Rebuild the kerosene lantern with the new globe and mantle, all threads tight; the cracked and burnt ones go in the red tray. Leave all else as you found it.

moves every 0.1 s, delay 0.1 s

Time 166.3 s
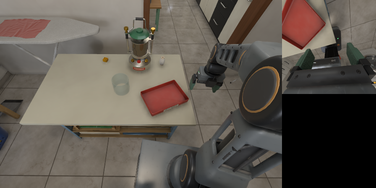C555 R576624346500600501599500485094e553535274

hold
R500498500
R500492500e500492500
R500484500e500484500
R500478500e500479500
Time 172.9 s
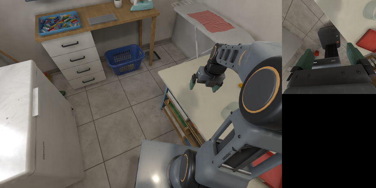C555 R576624346500600501599500485094e552535274

R501500500 B519499445
R501500500 B522499438
B524498430
B526498424
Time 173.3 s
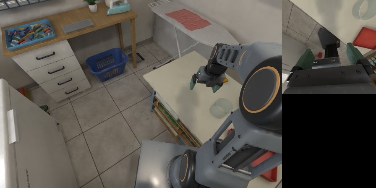C555 R576624345500600501599500485094e552535273

R501500500 B527498421
B528498419
B529497415
B530497414
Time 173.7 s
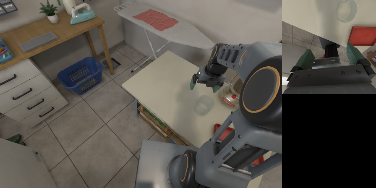C555 R576624345500600501599500485094e552535273

B529497417
B529497420
B528498422
B527498426
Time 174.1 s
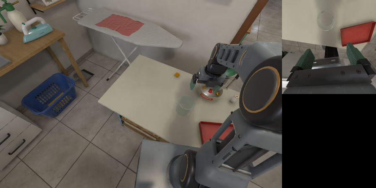C555 R576624345500600501599500485094e552535273

B525498430
B522498435
B520498443
B517498451
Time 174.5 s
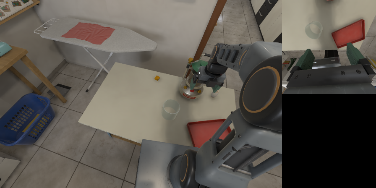C555 R576624345500600501599500485094e552535273

R499500500 B515499460
B512499469
B508499478
B504499486
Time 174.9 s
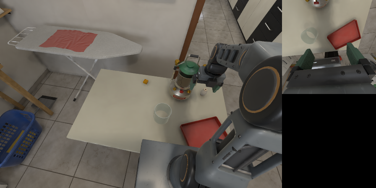C555 R576624345500600501599500485094e553535273

R499499500
hold
hold
hold
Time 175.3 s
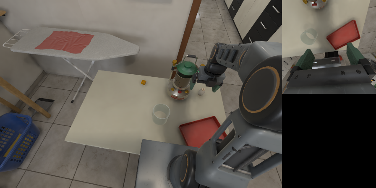C555 R576624346500600501599500485094e553535274

R499495503500509500460 B500500500
R497489508500520500460
R494485515500531500460
R491484521500540500500
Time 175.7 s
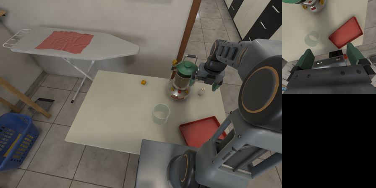C555 R575621348500600501594500466094e553535274

R488483530500547500500
R485482538500551500460
R482482544500553500460
R481484547500553500467
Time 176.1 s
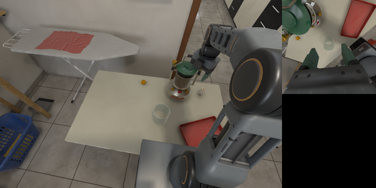C555 R569613361500600500551500414063e553537281

R480486549500553500500
R480489550500553500500
R480493548500553500500
R482498544501551499500
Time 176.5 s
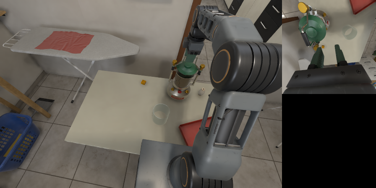C555 R561608382500600499477499403034e552544297

R485502538501549499500
R488506531501545500500
R491510523501539500500
R493513517501533500500
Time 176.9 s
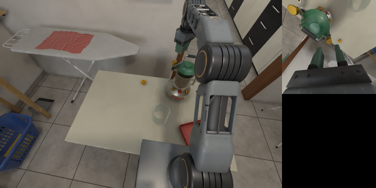C555 R555609397500600500420500439034e551555311

R495519511500523500500
R497524507500514500500
R499524503
R500518500
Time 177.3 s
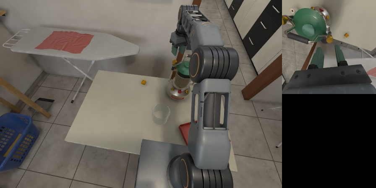C555 R553617401500600500406500466034e550561317

R500511500
R500507500
hold
hold
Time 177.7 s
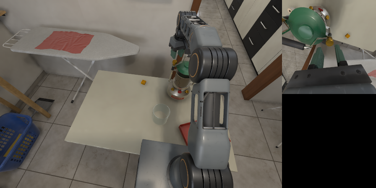C555 R553622401500600500406500466034e550562318

hold
hold
hold
R500509497500501500500
R500518495
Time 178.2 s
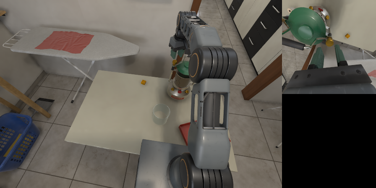C555 R553622401500600500406500466034e550562318

R500520496
R500517498
R500512499
R500507499
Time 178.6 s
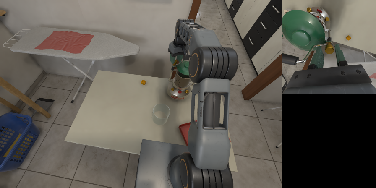C555 R553630400500600500406500467034e550561317

hold
R500501500
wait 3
R500501500500500500466
hold
hold
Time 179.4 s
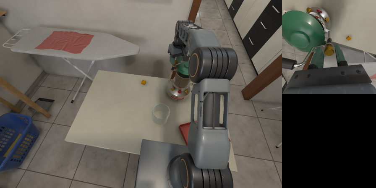C555 R553631400500600500406500467034e550562318

hold
hold
hold
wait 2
R500499501501476501500
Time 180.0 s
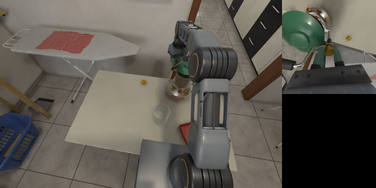C555 R553631400500600500406500467025e550562318

R500499501500453501500
R500499501500442501500
R500499501500442501500
R500499500500442501500
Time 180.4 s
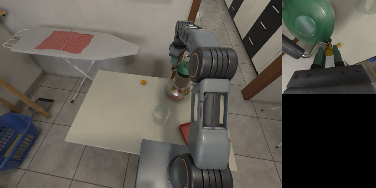C555 R553631400500600500445500417025e550562318

R500499500500441501500
R500499500500441501500
R499499500499441501500
R499499499500442500500
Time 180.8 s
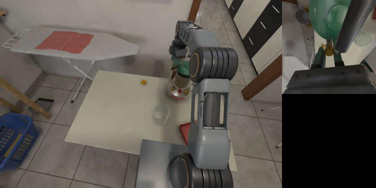C555 R553631400500600500526501403025e550562317

R499499499500441500500
R499499499500441500500
R500499499499441500500
R500499498499442500500
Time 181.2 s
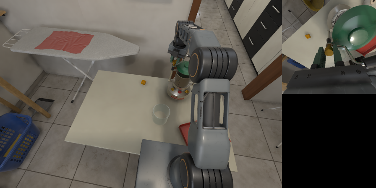C555 R553631400500600501590500456025e550562317

R500499498499442500500
R500499498499442500500
R501499499500441501500
R501499499500441501500
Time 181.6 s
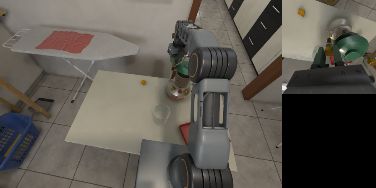C555 R553631400500600500593500538025e550562318

R501499499500442500500
R501499499499442500500
R502499499499441500500
R502499499499442500500
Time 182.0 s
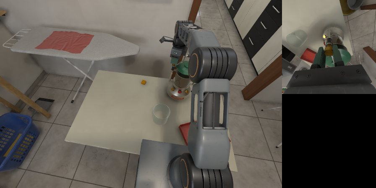C555 R552631400500600500532500595025e550562318

R502499499500442500500
R502499500500441500500
R502499500500441500500
R502499500500441500500
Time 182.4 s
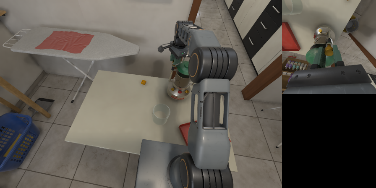C555 R552631400500600500451500587025e550561317

R502499501500445500500
R502499501500465500500
R502500501500487500500
hold
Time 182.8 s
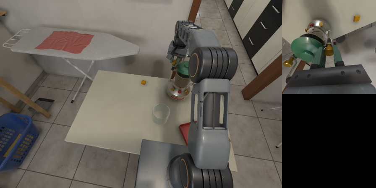C555 R552631400500600500409500541025e550561318

hold
R500500500500500500500
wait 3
R501500500500500500510
R501500500500500500507
hold
hold
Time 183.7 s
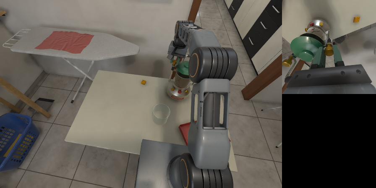C555 R552631400500600500408500540025e550561317

hold
hold
R500500500500502500500
R500499501500520500500
